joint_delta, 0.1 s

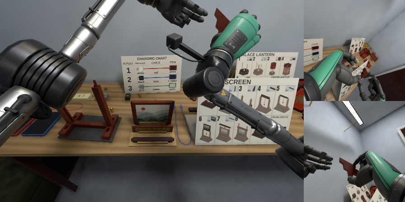R joints 65 38 -51 129 -49 -102 89, 531 -214 1236, 94 -33 -10, -11 -56 82, 26, tips 15 17 124, 15 72 125, 6 45 62, -10 42 56, -22 42 51. L joints 105 -3 -41 38 98 -73 45, 593 -152 1273, -49 -80 -35, -87 45 19, 42, tips 15 -18 124, 24 -75 126, 6 -75 126, -10 -40 66, -21 -40 59. Torso joints 216. Base. Head 0 30. Camera 161 0 1276, 78 0 -63, 0 -100 0

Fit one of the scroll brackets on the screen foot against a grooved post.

R508485494485494504499485t501517497i502484496m500499501r500500500l501499501 L499500500500500500500499t500500500m500500500r500500500l500500499 B500500500
